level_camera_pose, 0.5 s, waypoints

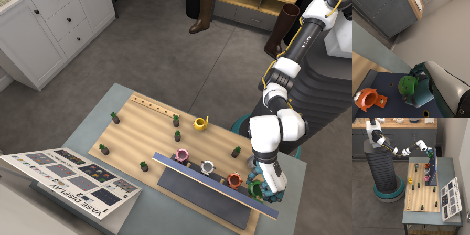R 255 672 131, -29 92 -27, 75 4 -66, 47, tips 16 15 124, 24 77 125, 7 76 125, -10 42 56, -22 42 51. Base. Camera 914, -1 86 50, 100 1 0
R564668283471592473575504434047t500500500i500500500m500500500r500500500l500500500 B500500500

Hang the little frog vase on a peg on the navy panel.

R564668283471592473575504433052t500496500i500503500m500503500r500499500l501499501
